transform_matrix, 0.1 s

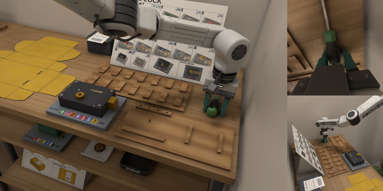R 815 -276 865, 0 0 -100, -1 -100 0, 46. Base. Camera 155 -299 1368, 74 31 -60, 41 -91 4
matrix: 1.000 -0.005 -0.001 0.815 -0.005 -1.000 0.004 -0.276 -0.001 -0.004 -1.000 0.865; gripper: 0.046
base: 0.000 0.000 0.000

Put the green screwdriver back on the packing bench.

matrix: 1.000 -0.005 -0.002 0.816 -0.005 -1.000 0.004 -0.276 -0.002 -0.004 -1.000 0.871
